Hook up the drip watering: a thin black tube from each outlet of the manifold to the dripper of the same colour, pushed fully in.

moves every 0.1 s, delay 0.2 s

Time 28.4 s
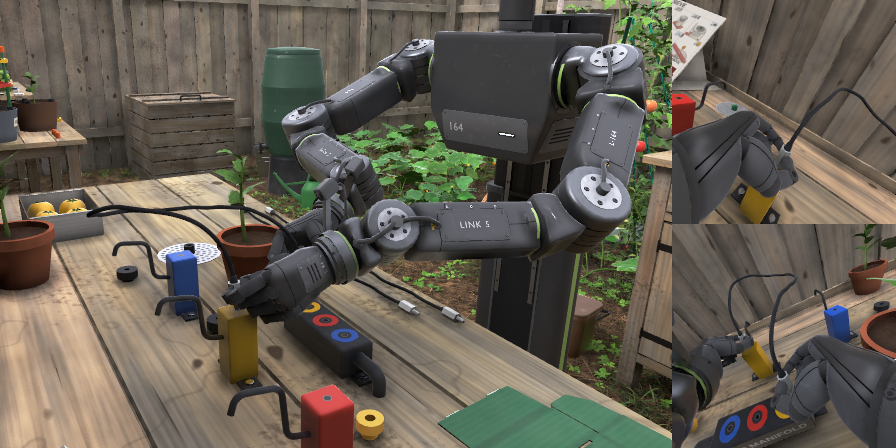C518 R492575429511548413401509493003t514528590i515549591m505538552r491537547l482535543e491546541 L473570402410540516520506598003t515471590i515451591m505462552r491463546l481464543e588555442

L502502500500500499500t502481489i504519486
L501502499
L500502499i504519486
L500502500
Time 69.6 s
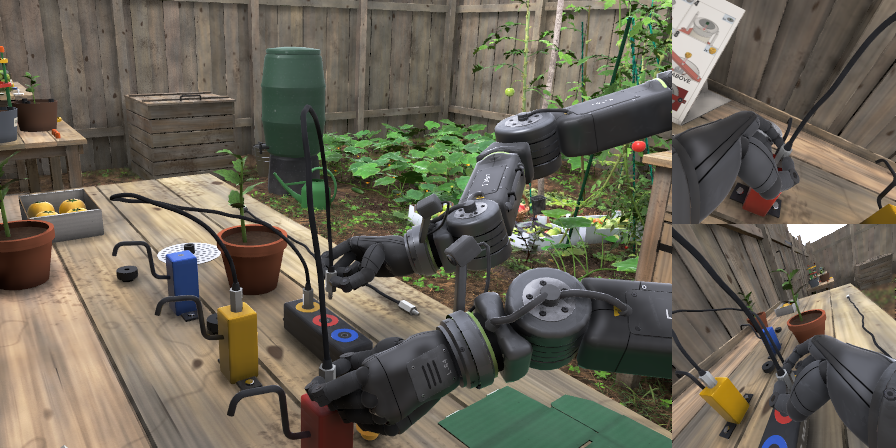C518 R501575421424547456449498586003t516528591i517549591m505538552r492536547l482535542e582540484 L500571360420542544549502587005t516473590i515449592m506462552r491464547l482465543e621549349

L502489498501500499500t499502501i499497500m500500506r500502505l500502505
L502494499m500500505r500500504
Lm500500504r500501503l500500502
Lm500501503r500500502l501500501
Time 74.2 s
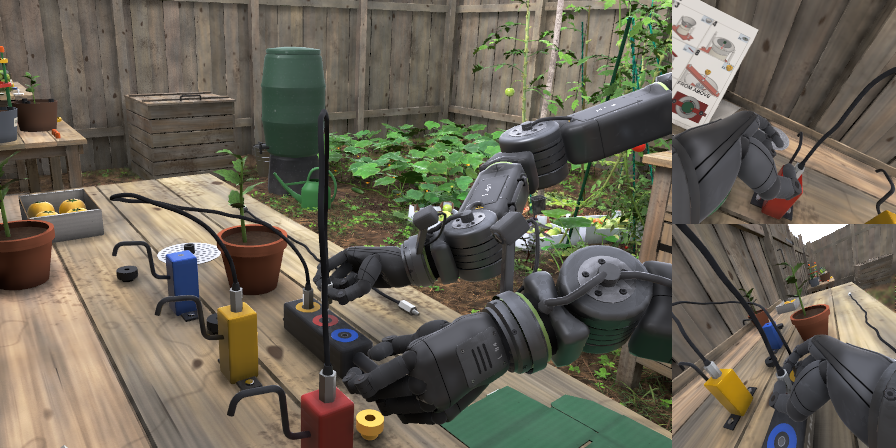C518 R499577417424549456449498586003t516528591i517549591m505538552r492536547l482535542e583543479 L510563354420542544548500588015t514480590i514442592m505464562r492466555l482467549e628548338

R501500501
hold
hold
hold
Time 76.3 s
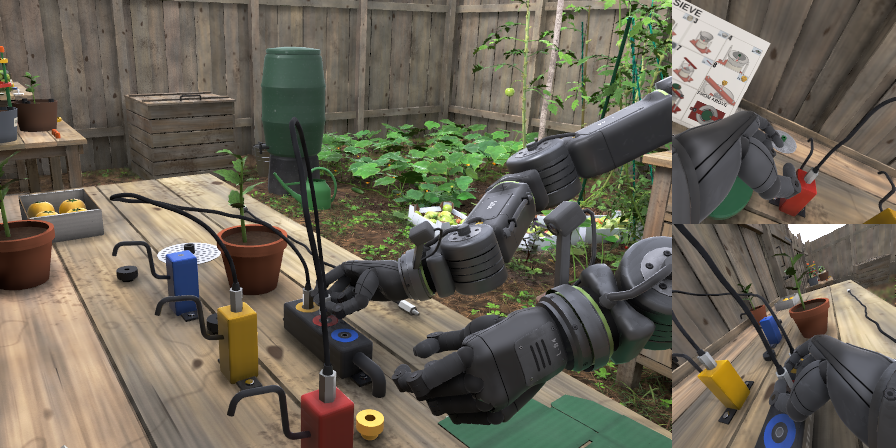C518 R499582416424549457449498586002t516529589i516549592m505538552r492536547l482535542e586551476 L517560350421542544549500587014t514479590i514442592m505464562r492466556l482467549e636548330

R500503502i504480485e503507497
Re503505496
R501502500
R502502499500500500500
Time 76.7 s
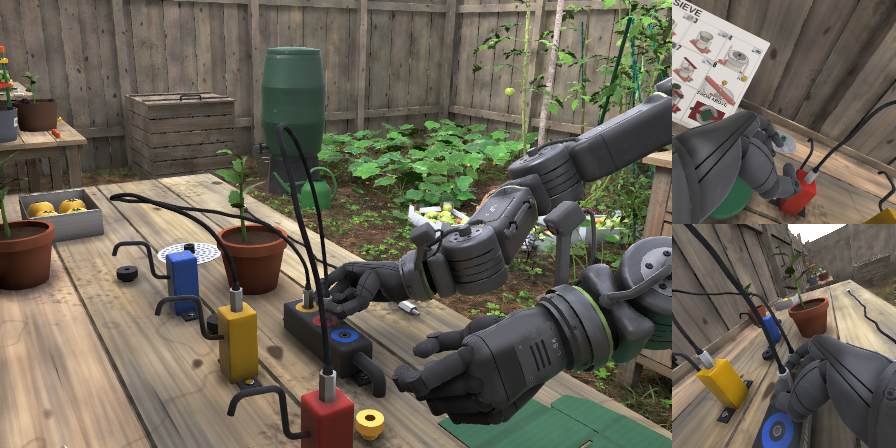C518 R499582417424549457449498586001t516530589i515550592m505538552r492536547l482535542e587553476 L517560350421542544549500587014t514479590i514442592m505464562r492466556l482467549e636548330

hold
hold
hold
hold
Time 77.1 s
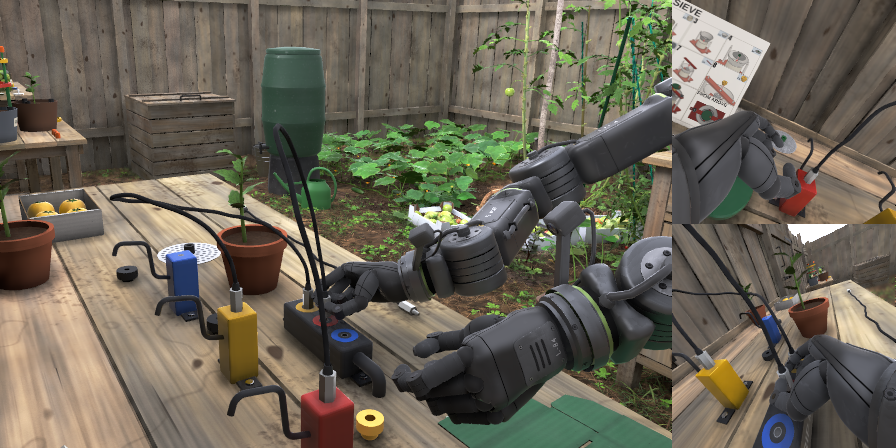C518 R499582417424549457449498586001t516530589i515550592m505538552r492536547l482535542e588554475 L517560350421542544549500587014t514479590i514442592m505464562r492466556l482467549e636548330

hold
hold
R501501500503500501500t500517490i505480484
R501500500505500502500
R501501499505500502500
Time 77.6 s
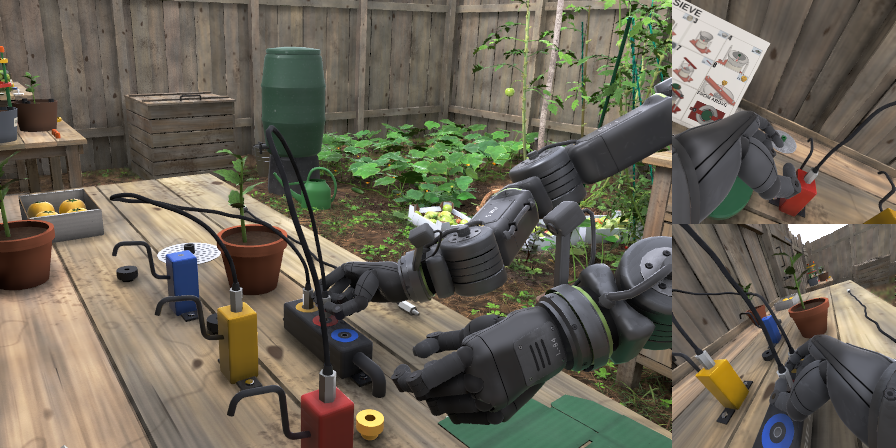C518 R499582417424549457449497586001t516530589i515550592m505538552r492536547l482535542e588554475 L517560350421542544549500587014t514479590i514442592m505464562r492466556l482467549e636548330

R500502498
R502502498
R503502499
R504503500
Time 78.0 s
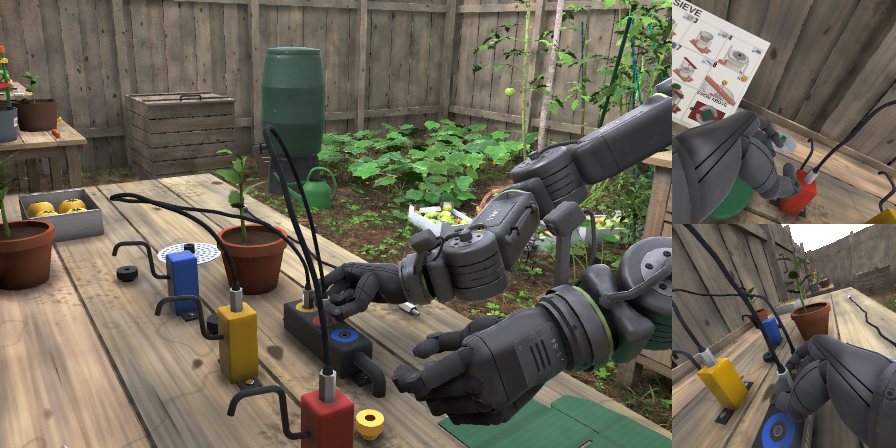C518 R499582416423550460450492586001t516530589i515550592m505538552r492536547l482535542e588553474 L517560350421542544549500587014t514479590i514442592m505464562r492466556l482467549e636548330

R503503502
R502503502
R500503502t501517491
R500504501
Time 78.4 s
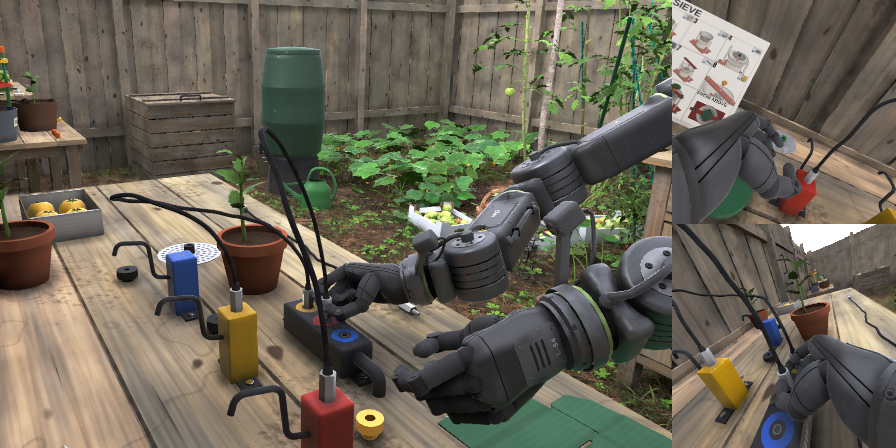C518 R499582417423550460450492586001t516530589i515550592m505538552r492536547l482535542e588554474 L517560350421542544549500587014t514479590i514442592m505464562r492466556l482467549e636548330

R501504500
hold
R502503500
hold
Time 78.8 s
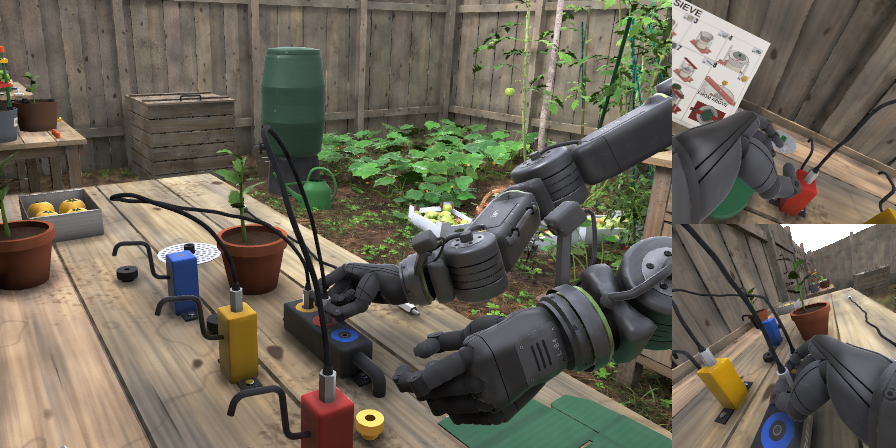C518 R499583417423550460450492586001t516530589i515550592m505538552r492536547l482535542e588554474 L517560350421542544549500587014t514479590i514442592m505464562r492466556l482467549e636548330

Rt500517492i505479483
hold
hold
hold
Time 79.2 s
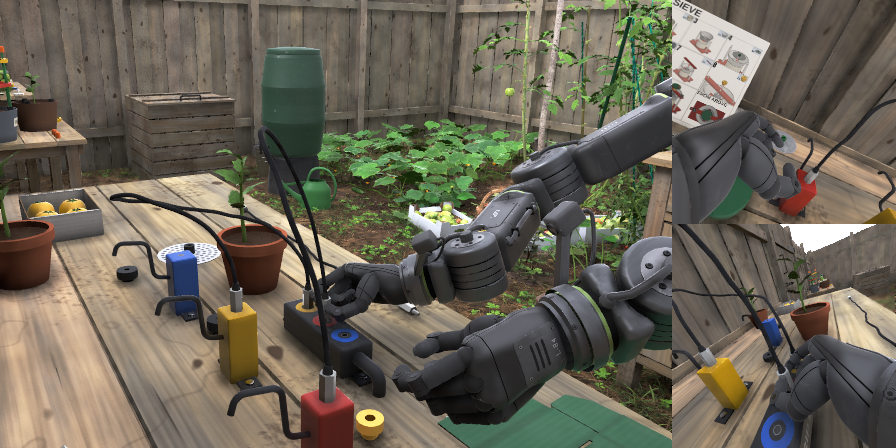C518 R499583416423550460450492586001t516530589i515549592m505538552r492536547l482535542e588554474 L517560350421542544549500587014t514479590i514442592m505464562r492466556l482467549e636548330

hold
R501502500t499512495i503484489
R501501500t500504499i501495498
R501500501t500499500i500501500
R501499501t500499500
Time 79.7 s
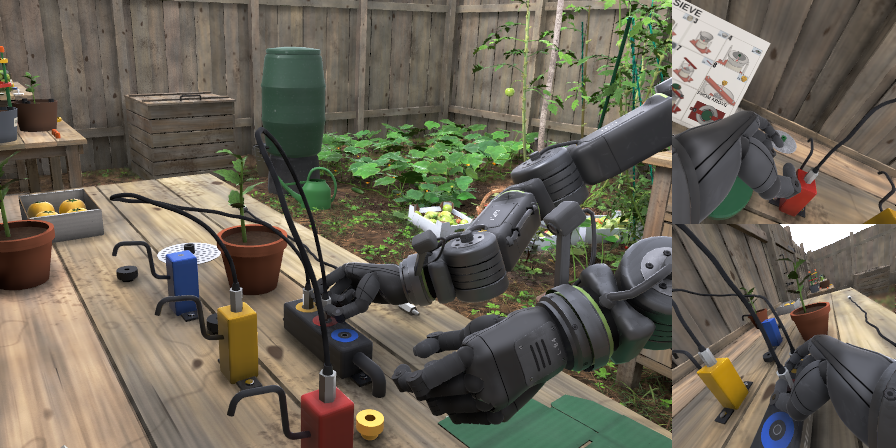C518 R499583416423550460450492586001t516530589i516549592m505538552r492536547l482535542e588554474 L517560350421542544549500587014t514479590i514442592m505464562r492466556l482467549e636548330

R501495502498500499500t500498500i500501500
R501489503496500498500t500498500i500502500
R502484504494500497500t499496500i499504499
R503483505494500497500t500496500
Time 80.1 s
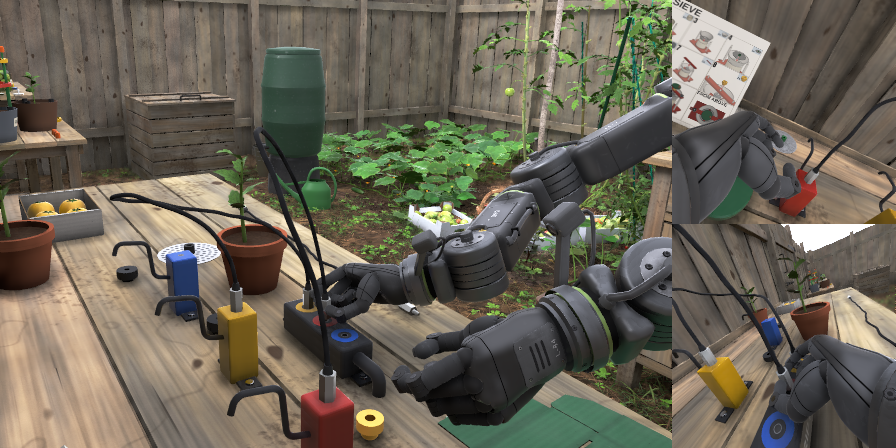C518 R499582416424550459449493586004t516528590i516552592m505538552r492536547l482535542e588554474 L517560350421542544549500587014t514479590i514442592m505464562r492466556l482467549e636548330

R502488504i499503500m500499502r500500501l500499501
R501493503498500499500t500499500m500499505r500499503l500499503
Rt499500501m500500506r500498506l501498505
Rt499500501m500500505r500500504l500499503
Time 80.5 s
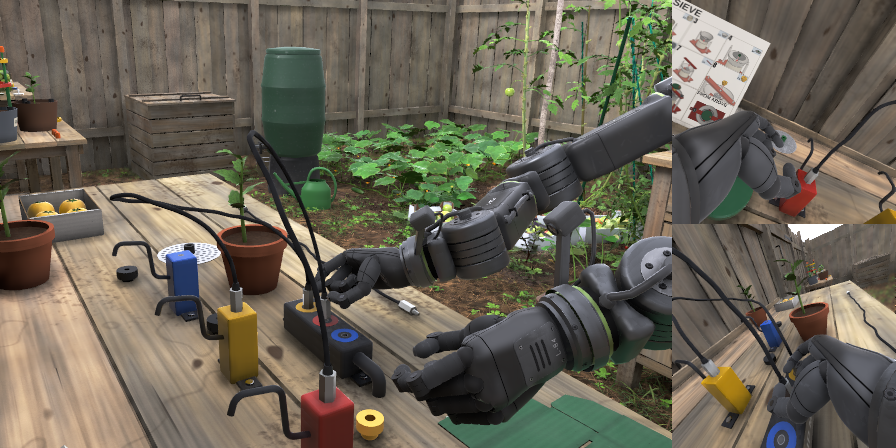C518 R499578418425550456449499586010t515524590i515555591m505538553r492536547l482535542e587553478 L517560350421542544549500587014t514479590i514442592m505464562r492466556l482467549e636548330

Rm500500505r500500502
Rt500499500m500499504r500500502l500500501
hold
Rt500501500i500498500r500499503l501499503
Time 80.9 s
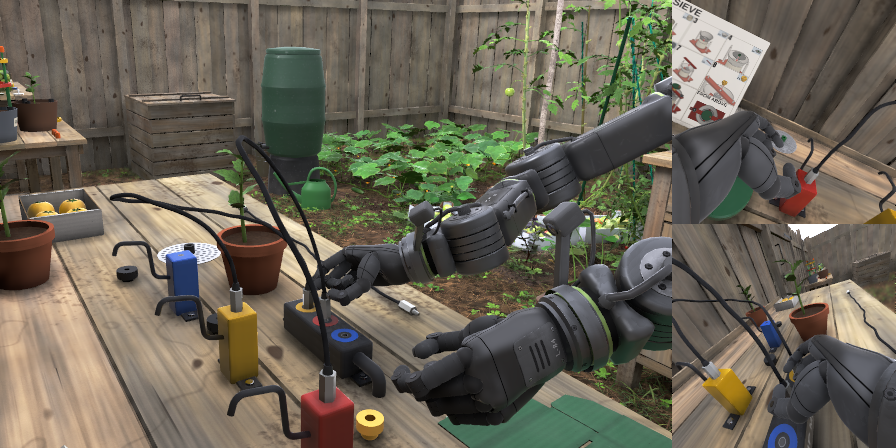C518 R499577418426550456449500586011t515523590i514556592m505537559r492535552l482534546e587553478 L517560350421542544549500587014t514479590i514442592m505464562r492466556l482467549e636548330

R500500500t500505500i501495500
Ri501495500
R500500500i501494500l500500501
R500500500i500495500
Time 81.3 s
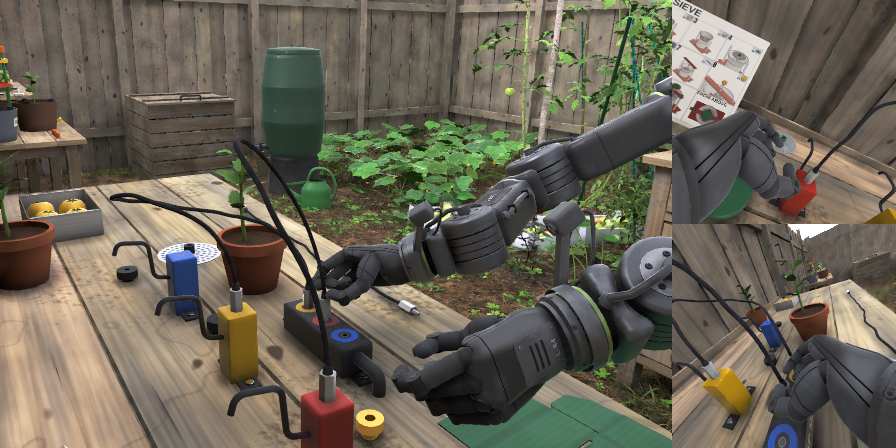C518 R499577418425550456449500586007t515525590i515553592m505536562r492534555l482533549e587553478 L517560350421542544549500587014t514479590i514442592m505464562r492466556l482467549e636548330

Rt500501500i500495500
Rt500501500i501494499
R501500501t500503500i501495499e502504498
R502501501t500504500i500499500e503506497
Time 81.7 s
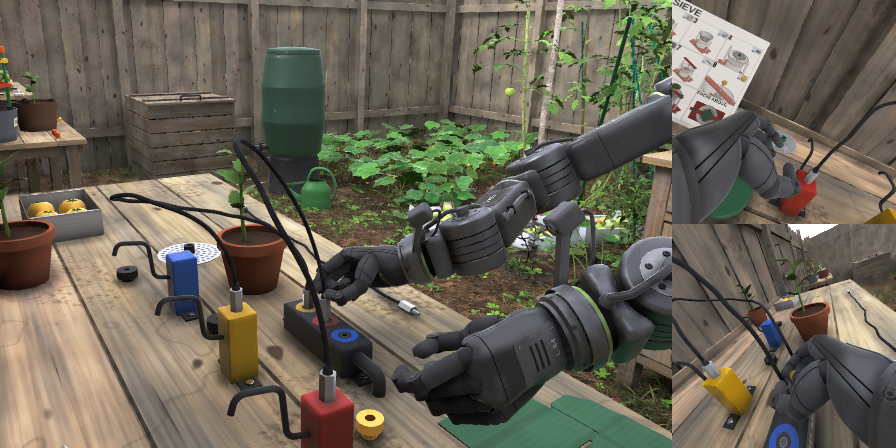C518 R499577417425550456449500586001t515528590i515547592m506536562r492534555l482533550e587552477 L517560350421542544549500587014t514479590i514442592m505464562r492466556l482467549e636548330

R502504501t501506497i501494496e505508496
R501507501t502514492i503486491m500500498r500500498l500500498e505508495
R500509500t502520487i504480485m500500497l501500498e505506494
R500511500t502520487r500500497
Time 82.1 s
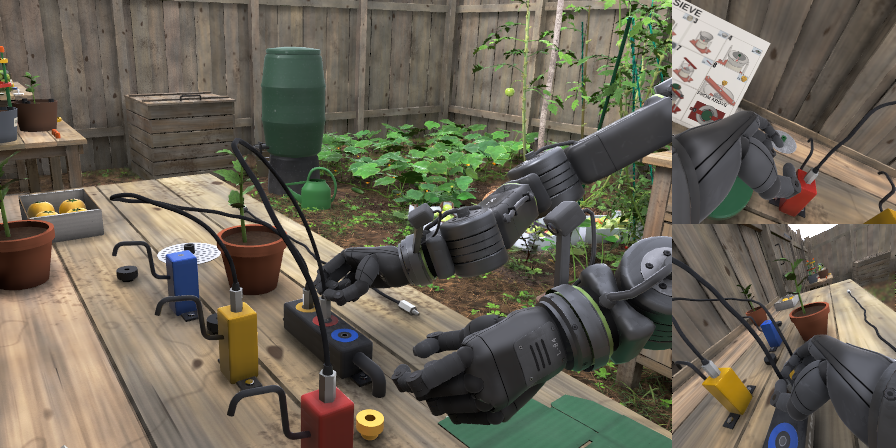C518 R499578417425550456449500586000t515530590i516545592m506536562r492534555l482533550e588554477 L517560350421542544549500587014t514479590i514442592m505464562r492466556l482467549e636548330

R501511500t502519488m500500497l501500498
R501512500r500500498
R501512501m500500497r500500498l500500498
R501512502
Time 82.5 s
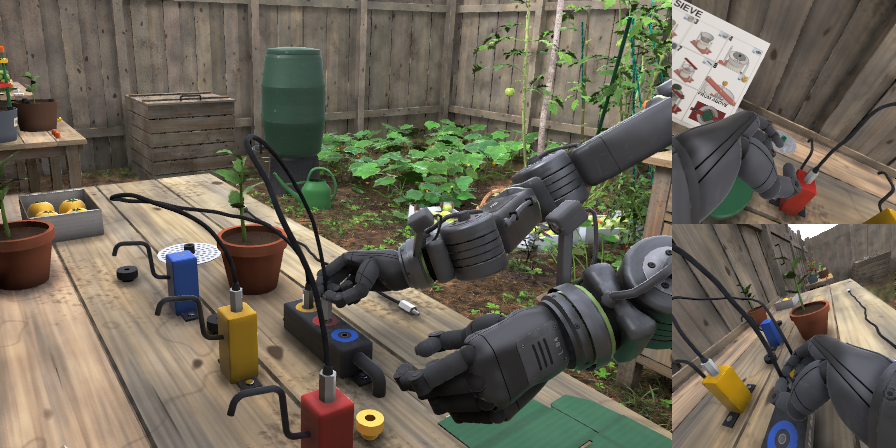C518 R499579417425550456449500586000t516531589i516544591m506537558r492534552l483533547e589555476 L518560350420541544549500587014t514479590i514442592m505464562r492466556l482467549e636548330

R500512503500500499500m500500497r500500498l500500498
R499512503
R498512502m500500498r500500498l500501498
R498511500
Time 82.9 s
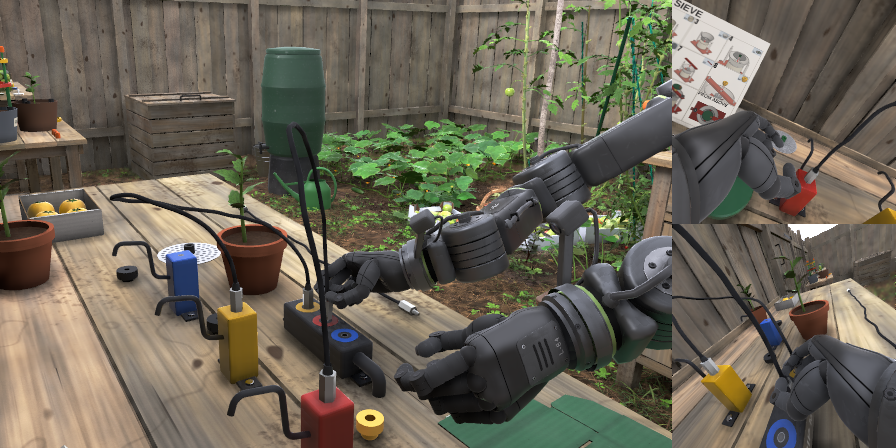C518 R499579417425549456449500586000t516531589i517544591m506537555r492533550l482533545e589556476 L518560350420541544549500587014t514479590i514442592m505464562r492466556l482467549e635548330

hold
R502508501m500501499r499501499l500501499
hold
hold
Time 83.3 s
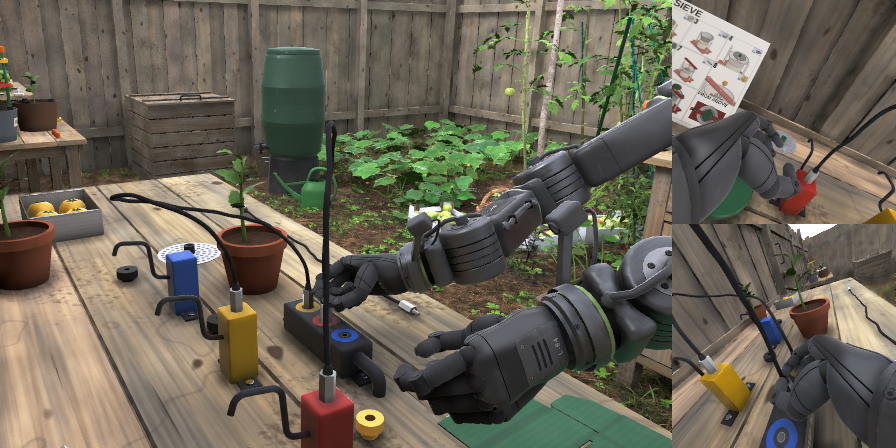C518 R499580417425550456449500586000t516531589i516544591m506537554r492533548l482534544e589556475 L518560350420541544549500587014t514479590i514442592m505464562r492466556l482467549e635548330

hold
Rr500501499l500501500
hold
hold
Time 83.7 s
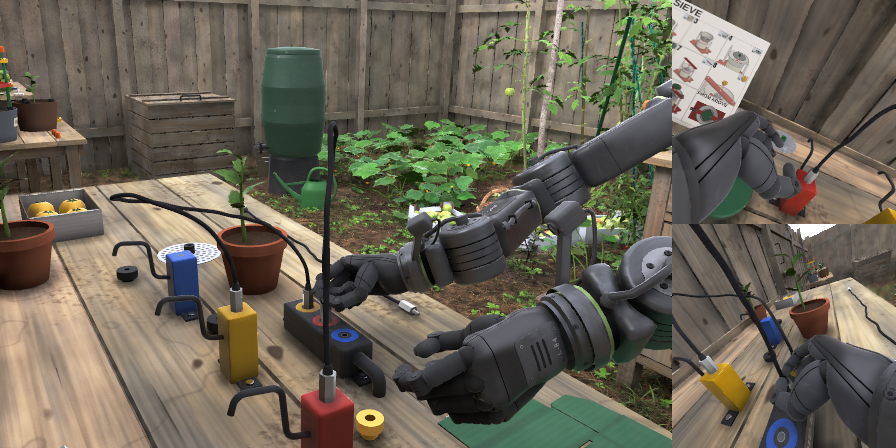C518 R499580417425550456449500586000t516531589i516544591m506538553r491534548l482534543e589556475 L518560350420542544549500587014t514479590i514442592m505464562r492466556l482467549e635548330

hold
hold
hold
hold
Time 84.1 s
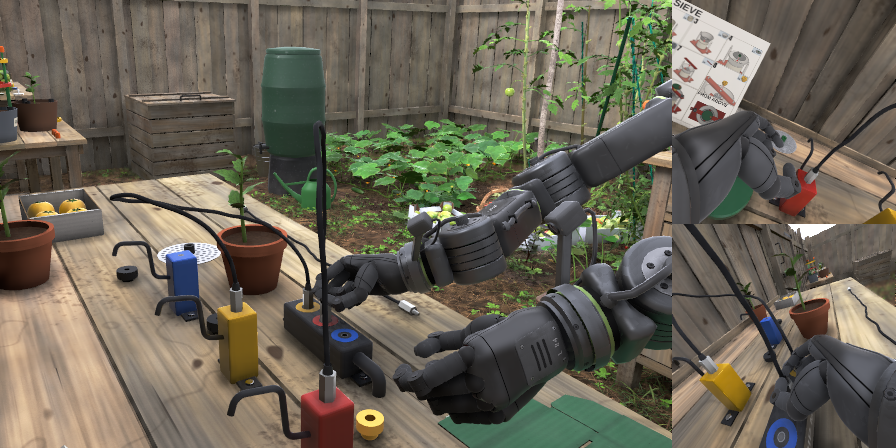C518 R499580417425550456449500586000t516531589i516544591m506538553r491535547l482535543e589556475 L518560350420542544549500587014t514479590i514442592m505464562r492466556l482467549e635548330

hold
hold
hold
hold
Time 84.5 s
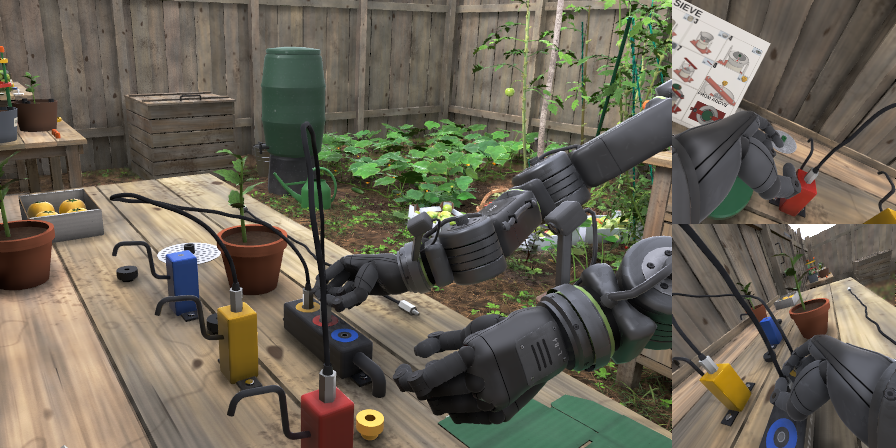C518 R499580417425550456449500586000t516531589i516544591m506538553r491535547l482535543e589556475 L518560350420542544549500587014t514479590i514442592m505464562r492466556l482467549e635548330

hold
R502506501t501518490i503482487r500501500 L504499498499500499500
R501503501t500512494i502488492m500500502r500500501l500500501 L508497495497500498500
R501501501t499500499i500502498m500499506r500499505l500499503 L512497493495501496500
R502498501t498491502i498512501m500499507r500497505l501498504 L513497492493502494500
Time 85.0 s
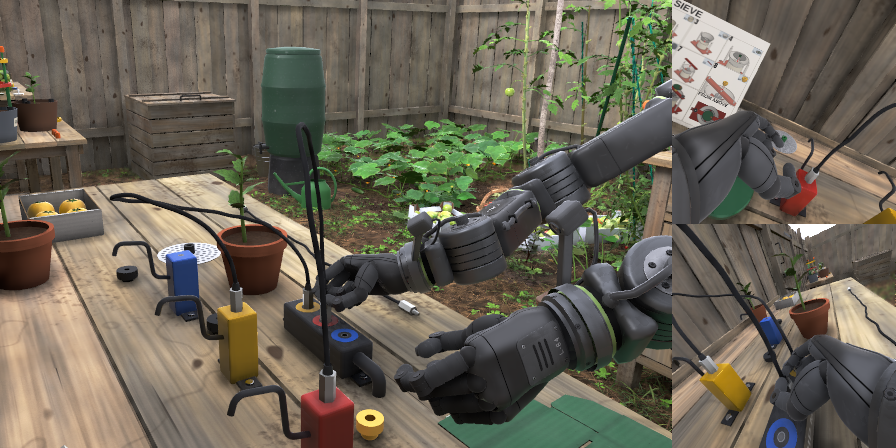C518 R499580417426550456449500586000t516531589i516545591m506537553r492535547l482535543e589556475 L519560349421543544549501587014t514479590i514442592m505464562r492466556l482467549e636547329

R508496505t498489502i498514501m500500505r500499506l501498505 L513499491491502493500
R515492510t498489502i497513501m500500504e507512515 L513499491490503492500
R522489515502498499500t499496500i499506500r500501503l500499502e510517522 L514500491489503492500
R524488519505495498500i500501500l500500501e511517527 L514501492489503491500
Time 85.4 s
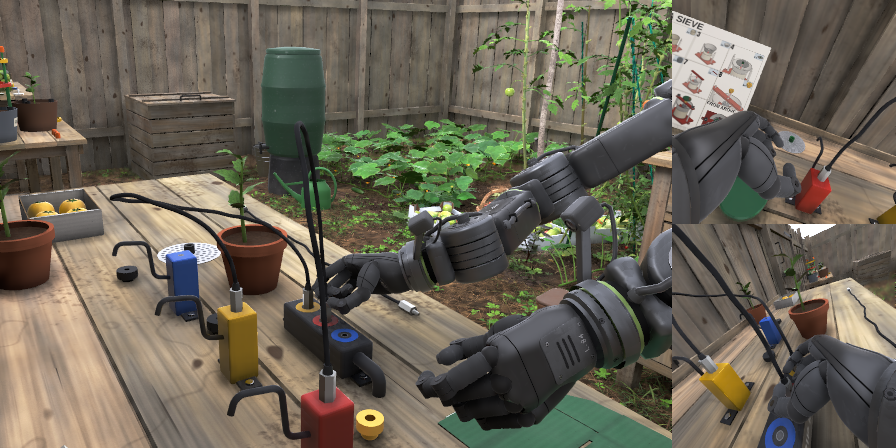C518 R500580417426550456449500586011t515522590i515556592m506537560r492533553l482533548e589556476 L522560347424551541550504586014t514479590i514442592m505464562r492466556l482467549e639545326

R520489520508491497500t500501500i500498500r500500501l500500501e508510530 L512503491489502491500
R513492520511488496500 L511504491489502491500
R508495520513486495500 L511505491489503491500
R505496519514485495500 L511505491489503491500
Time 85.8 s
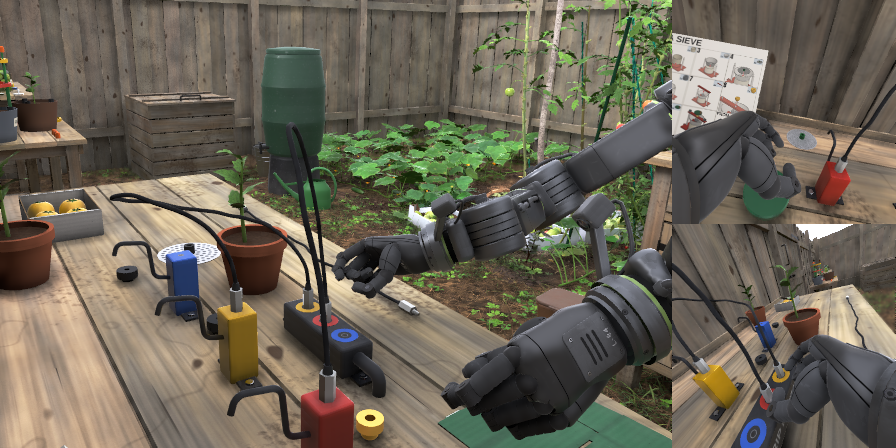C518 R507576423430555454444497582015t514520590i514559591m506536562r492534555l482533550e592561485 L527561343432563536554510584014t514479590i514442592m505464562r492466556l482467549e641541322

R503497519515484494500 L511505491489503491500
R502497520515485494500 L511505491489502492500
R501498521515485494500 L511506491489502492500e501490496
R500498521514485494500 L511506491489503491500
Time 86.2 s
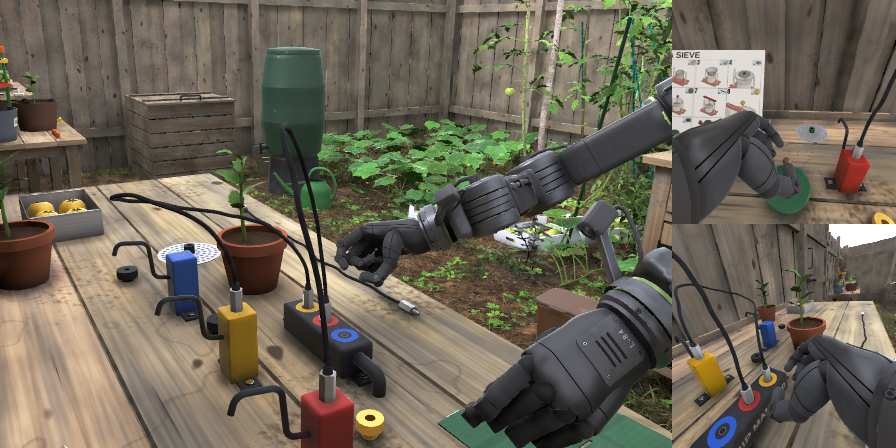C518 R509575429442567453430488570014t514520591i514558591m506536562r492534556l482533550e592559496 L530563340440574530558514581014t514479590i514442592m505464562r492466556l482467549e642538320

R500499522514485494500 L511506491490503491500
R499498522514485494500 L511507490490503491500
R499499522514485494500 L511507490489502492500
R499499522514484494500 L511507490489502492500
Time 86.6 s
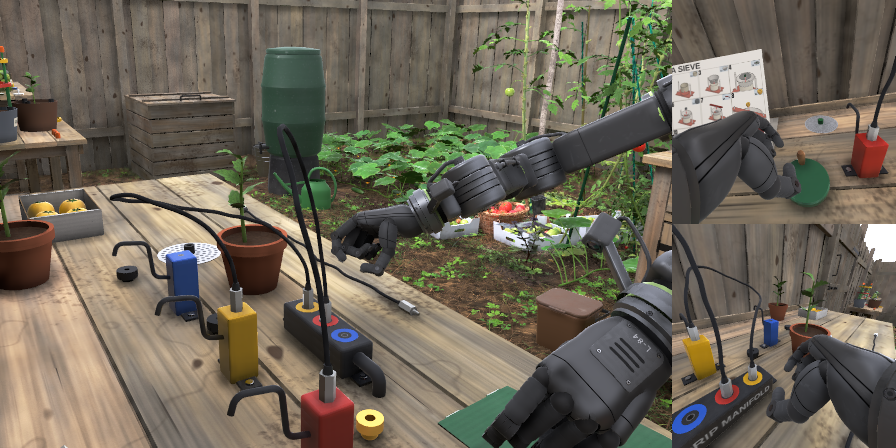C518 R509575437454578457418482554014t514520591i514558591m506536562r492534556l482533550e591555504 L534566336448583522562518577014t514479590i514442592m505464562r492466556l482467549e643535319

R499499522514484494500e498480519 L512508491489502491500
R499499522514485494500 L512508490489502491500
R498499523515485494500 L512508490489503491500
R498499523515485494500 L512509489489503491500
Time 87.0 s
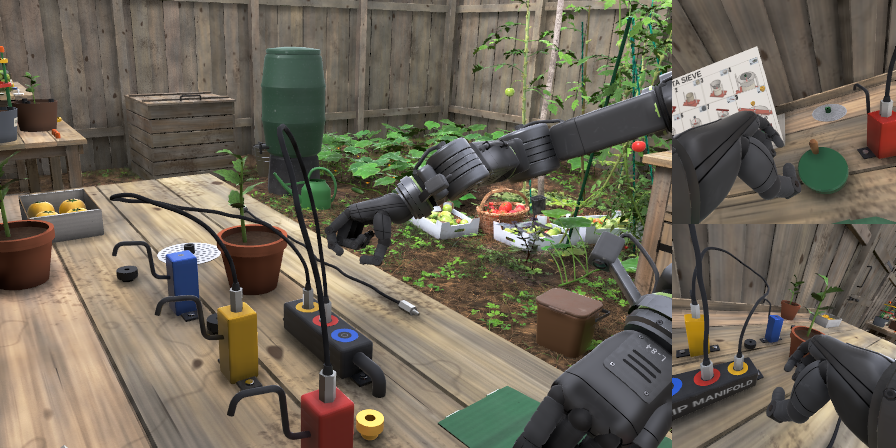C518 R509575444467587464408480535014t514520591i514558591m506536562r492534556l482533550e591549512 L538569333458590512565521573014t514479590i514442592m505464562r492466556l482467549e644533318

R499499524515485494500 L513509489490503491500
R499499524514485494500 L513508489490502492500
R500499525514485494500 L513508489490502492500
R500500525513485495500 L513507489490502493500
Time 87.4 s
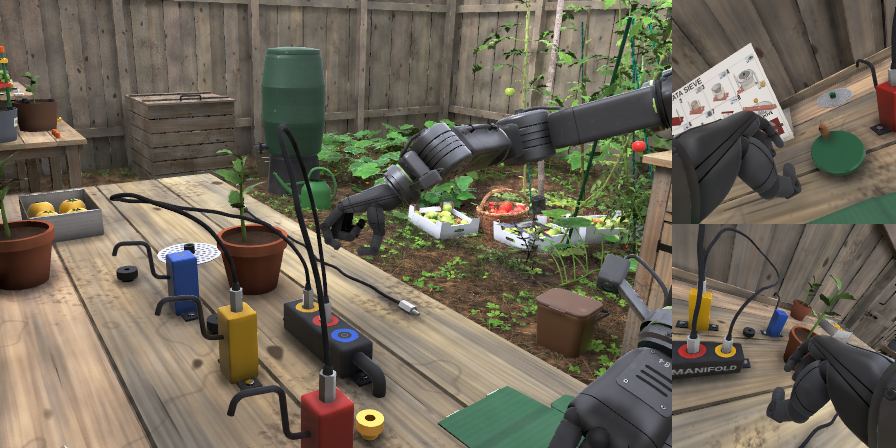C518 R508576452479595475403482515014t514520591i514558591m506536562r492534556l482533550e590543517 L542572328468595502570523568014t514479590i514442592m505464562r492466556l482467549e644532317

R500499523512487495500 L512506490492502494500
R501499520510490496500 L510505492493501495500
R501499513507494497500 L507503494
L504501497498501498500
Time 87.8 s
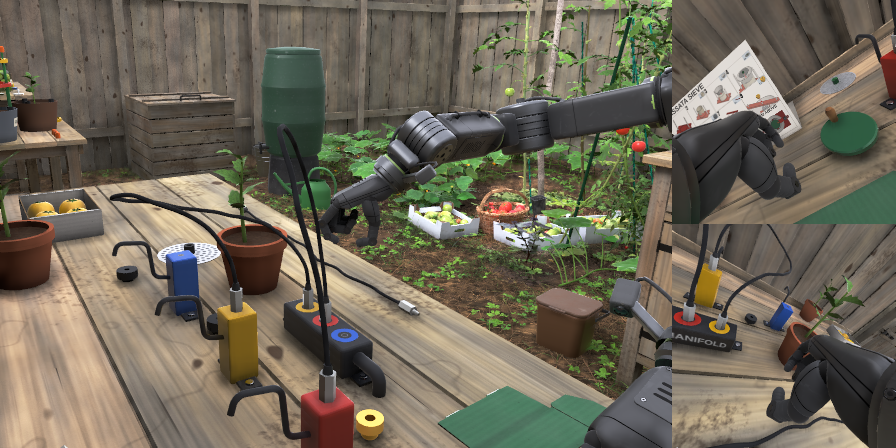C518 R508576460488598487401487497014t514520591i514558591m506536562r492534556l482533550e591539520 L546575325475597493573524564014t514479590i514442592m505464562r492466556l482467549e646531316

R501500502501499500500
hold
hold
hold
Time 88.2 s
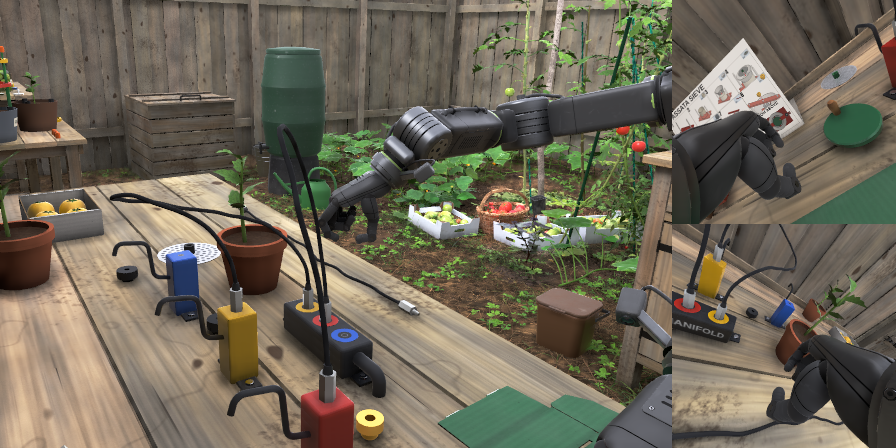C518 R508576463490599491401489492014t514520591i514558591m506536562r492534556l482533550e591537521 L547576323477597490575524562014t514479590i514442592m505464562r492466556l482467549e647531316

hold
hold
hold
R502499500
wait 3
B500498500
B499494502
B498488503
B498481505
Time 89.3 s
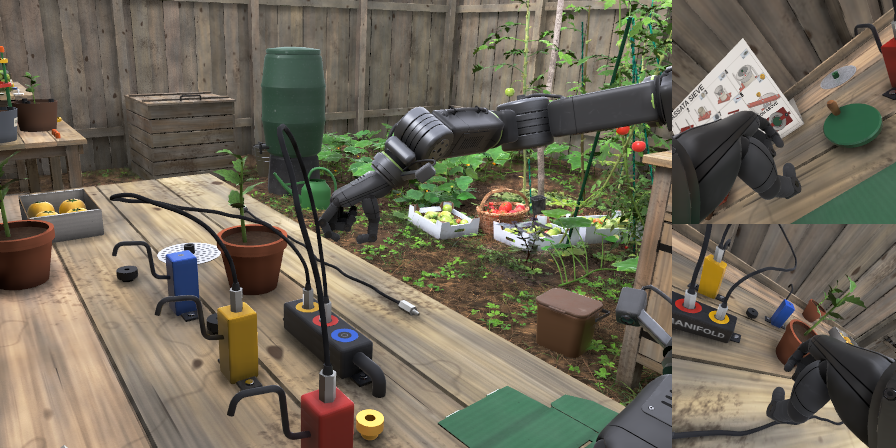C518 R508576463490599491401489492014t514520591i514558591m506536562r492534556l482533550e591537522 L547576324477597490575524562014t514479590i514442592m505464562r492466556l482467549e646531316

B497473507
B496467508
R500500502 B495461509
B495456511
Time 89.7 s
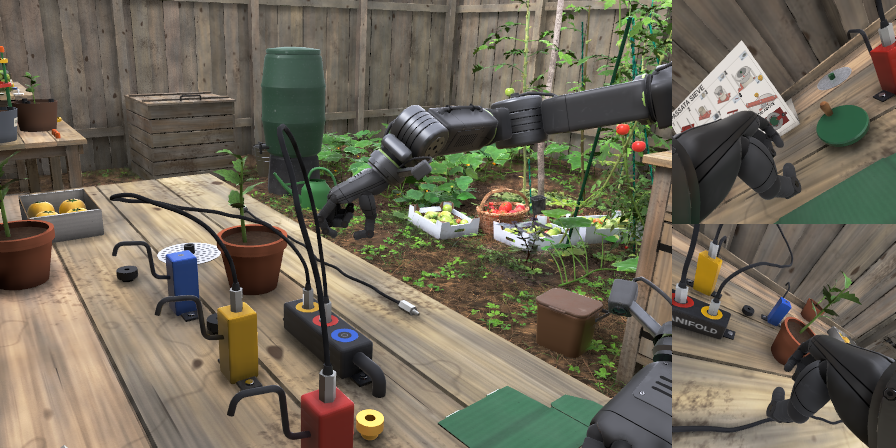C518 R507576468490599491401489491014t514520591i514558591m506536562r492534556l482533550e589537528 L548576329478597490574524563014t514479590i514442592m505464562r492466556l482467549e647531323

B494451513
B494446514
B493442515
B493438516
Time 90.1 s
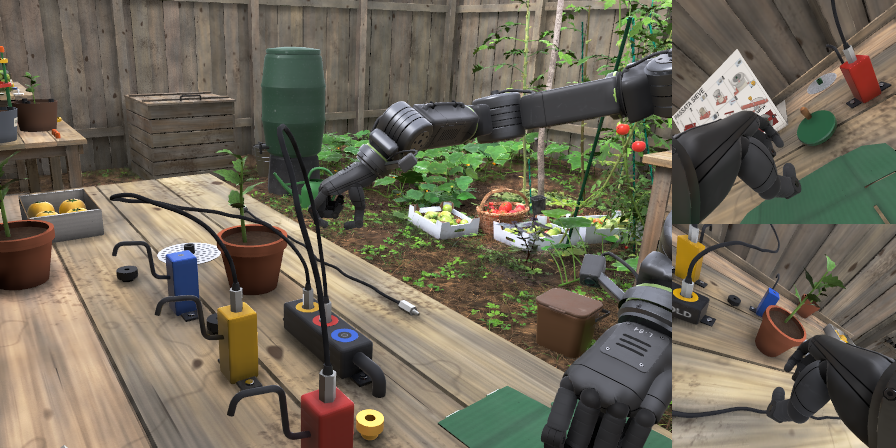C518 R503576480490599490401489488014t514520591i514558591m506536562r492534556l482533550e583537543 L549576343478597489572524566014t514479590i514442592m505464562r492466556l482467549e648531340

B492435516
B492432517
R501500501 B492430518
B492428519
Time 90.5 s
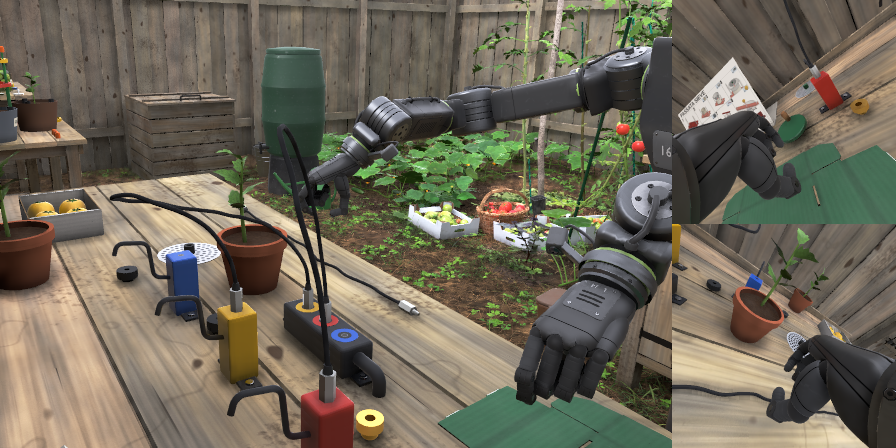C518 R497576498491599490402489483014t514520591i514558591m506536562r492534556l482533550e574537565 L549576363478597488568524569014t514479590i514442592m505464562r492466556l482467549e648531365

B492427518
B492427518
B492428518
B492429519
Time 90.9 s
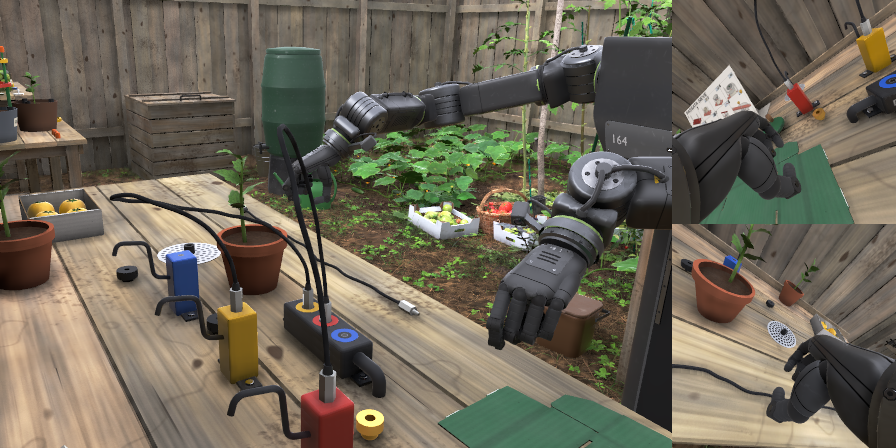C518 R488576519491599489403489478014t514520591i514558591m506536562r492534556l482533550e562537589 L548576387479597487565524573014t514479590i514442592m505464562r492466556l482467549e647531394

B492430518
B492432517
B493436516
B493440515
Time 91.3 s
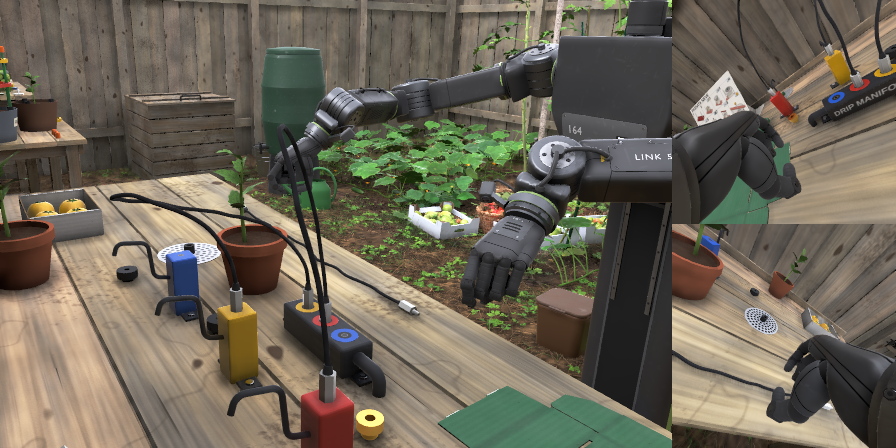C518 R479576538492599489405489472014t514520591i514558591m506536562r492534556l482533550e548537612 L546576410480597486560524576014t514479590i514442592m505464562r492466556l482467549e644531422

B494443514
B494448514
B495453513
B495458511
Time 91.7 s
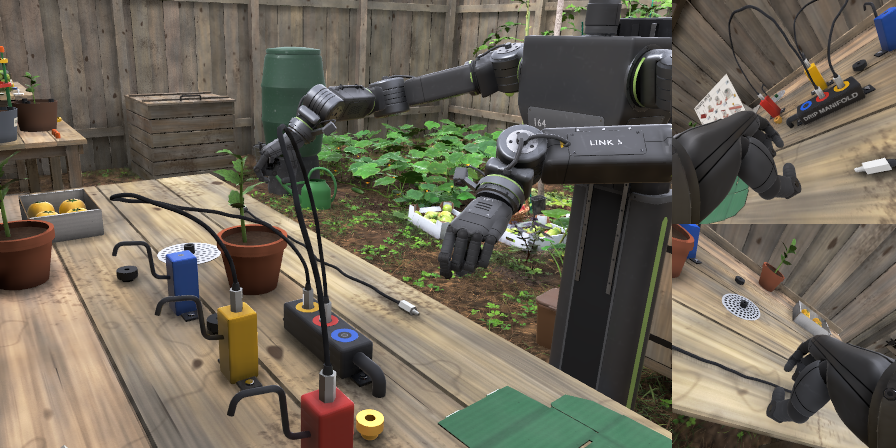C518 R470576555492599488406489468014t514520591i514558591m506536562r492534556l482533550e536537632 L542576430481597485557524579014t514479590i514442592m505464562r492466556l482467549e640531447

B495464509
B496470507
B497476506
B498483504
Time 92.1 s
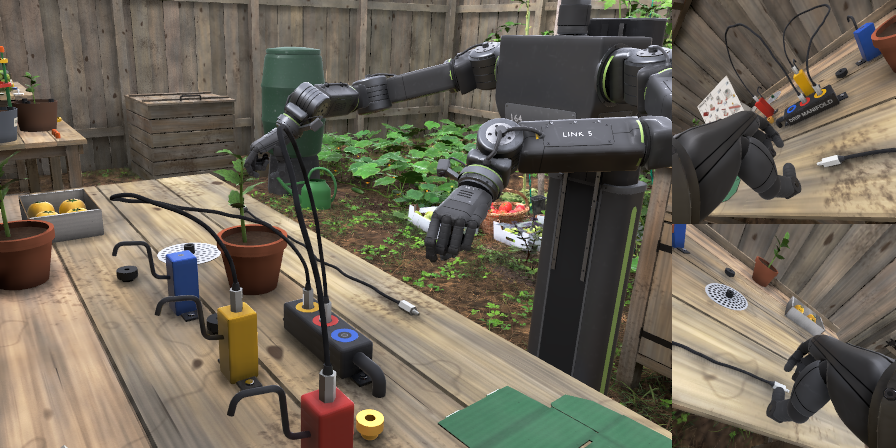C518 R463576566493599488407489465014t514520591i514558591m506536562r492534556l482533550e526537646 L540576444481597484554524581014t514479590i514442592m505464562r492466556l482467549e638531464

B499490503
hold
hold
hold
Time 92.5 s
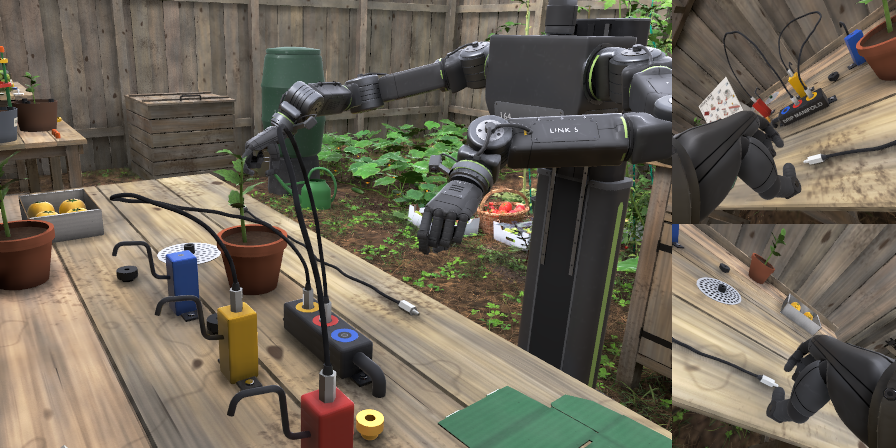C518 R460576571493599488407489464014t514520591i514558591m506536562r492534556l482533550e522537651 L539575450481597484553524581014t514479590i514442592m505464562r492466556l482467549e636531471

hold
hold
hold
hold
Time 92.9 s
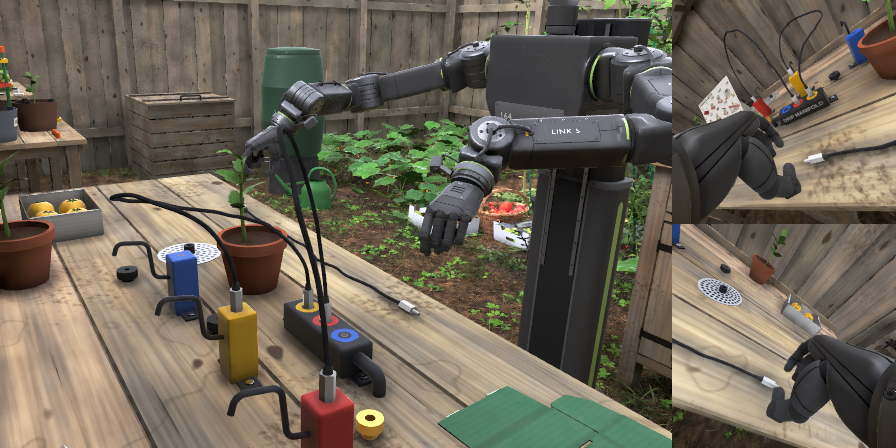C518 R460576571493599488408489463014t514520591i514558591m506536562r492534556l482533550e522537651 L539576449481597484553524581014t514479590i514442592m505464562r492466556l482467549e636531471

hold
R498501499503499501500 L498500499498502497500
R495502498507498503500 L494500497495504493500
R492504497512497505500 L490501495493506489500
R490505496515497506500 L488502494491507486500
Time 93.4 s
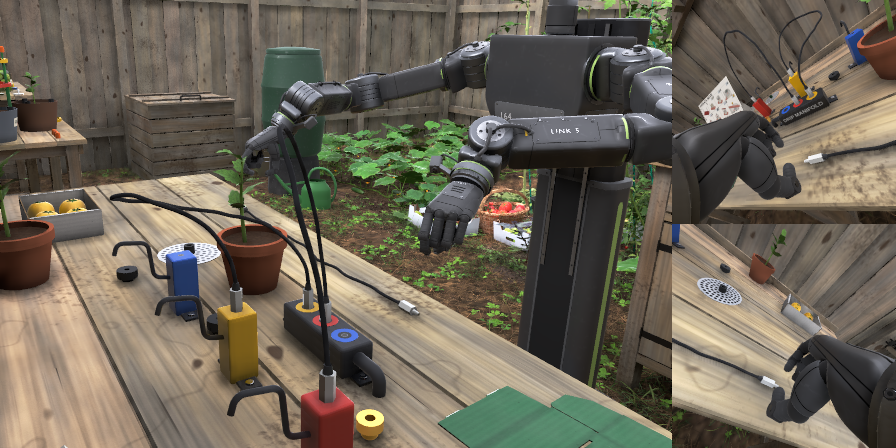C518 R460576571493599489408489463014t514520591i514558591m506536562r492534556l482533550e522537651 L539576449482597484554524581014t514479590i514442592m505464562r492466556l482467549e636531471

R489505495517496506500 L488503495490508484500
R490504495518496506500 L488503495490509483500
R491504495519496506500 L489504496490509483500
R492504496519496506500 L489503496491509483500
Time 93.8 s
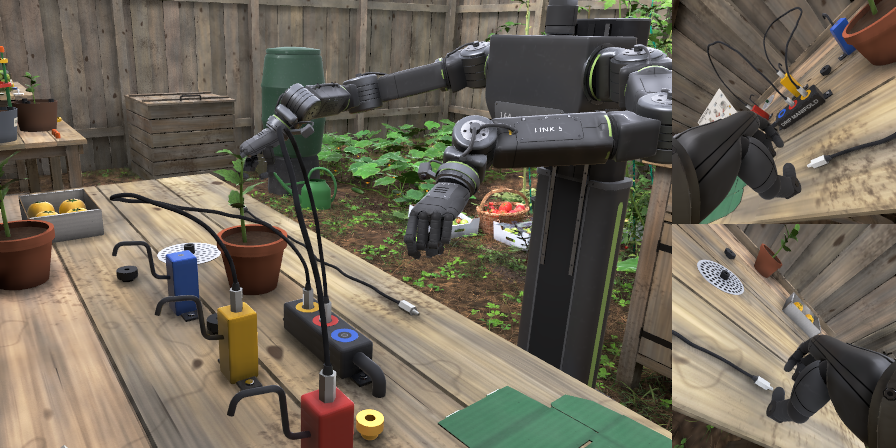C518 R456578570487599504410490458014t514520591i514558591m506536562r492534556l482533550e521537645 L535576447495597476563522575014t514479590i514442592m505464562r492466556l482467549e629530473

R492504496518496506500 L491505497491509483500
R493504496518496506500 L492506497492509482500
R495504496518496506500 L494507499492508482500
R497504497518496506500 L496508500493508483500
